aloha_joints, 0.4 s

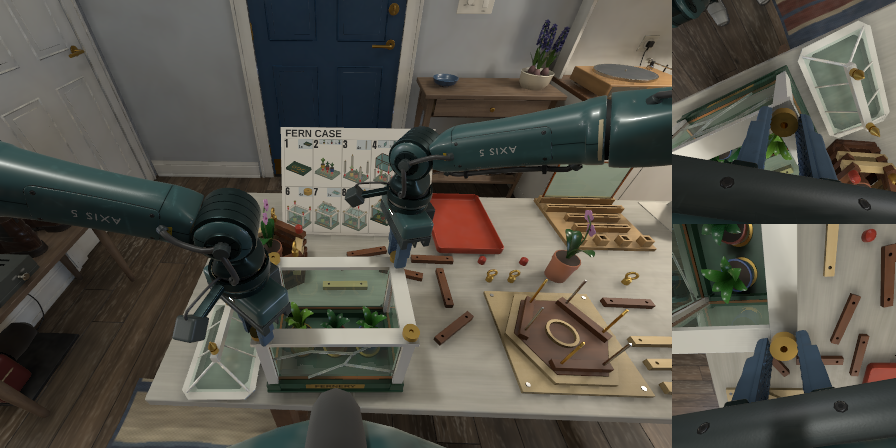R joints 104 23 -121 86 -74 66 135, 502 -113 208, -1 0 -100, 98 19 -1, 24. L joints 102 35 -115 122 -90 71 -134, 352 116 208, -1 2 -100, 62 78 0, 24. Torso joints 500. Base. Head 0 42. Camera 113 0 635, 74 0 -67, 0 -100 0
[1.776, 0.608, -2.004, 2.126, -1.578, 1.232, -2.332, 0.22, 1.807, 0.397, -2.111, 1.503, -1.290, 1.159, 2.361, 0.22, 0.500, 0.000, 0.000, 0.000, 0.000, 0.732]

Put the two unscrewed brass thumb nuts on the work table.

[1.774, 0.608, -2.001, 2.123, -1.574, 1.237, -1.467, 0.14, 1.762, 0.423, -2.037, 1.507, -1.351, 1.209, 1.512, 0.14, 0.500, 0.000, 0.000, 0.000, 0.001, 0.732]
